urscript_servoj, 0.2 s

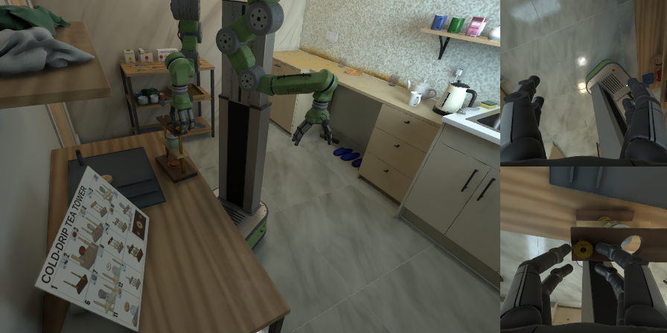R joints -36 -45 83 70 127 138 -90, 337 -10 256, 0 0 -100, -29 -96 0, 36, tips 18 -26 147, 18 26 147, -18 26 147, -18 -26 146. L joints 96 -56 80 81 49 -134 86, 53 464 237, 0 0 -100, 67 -74 0, 126, tips 18 74 147, 18 -74 147, -18 -74 147, -18 74 147. Torso joints 838. Base. Camera 1074 766 791, -71 -42 -57, -54 84 7
servoj([-0.6300, -0.7796, 1.4543, 1.2161, 2.2202, 2.4136, -1.5668]) # right
rq_move(182) # right
set_thumb([0.018, -0.026, 0.147]) # right
set_index([0.018, 0.026, 0.147]) # right
set_middle([-0.018, 0.026, 0.147]) # right
set_ring([-0.018, -0.026, 0.146]) # right
servoj([1.6740, -0.9739, 1.4045, 1.4097, 0.8621, -2.3321, 1.4974]) # left
rq_move(0) # left
set_thumb([0.018, 0.074, 0.147]) # left
set_index([0.018, -0.074, 0.147]) # left
set_middle([-0.018, -0.074, 0.147]) # left
set_ring([-0.018, 0.074, 0.147]) # left
set_torso([0.838])
set_base([0.000, 0.000, 0.0000])

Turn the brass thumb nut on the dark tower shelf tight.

servoj([-0.6118, -0.8085, 1.4656, 1.2311, 2.2202, 2.4103, -2.0852]) # right
rq_move(181) # right
servoj([1.6738, -0.9748, 1.4056, 1.4100, 0.8629, -2.3332, 1.4986]) # left
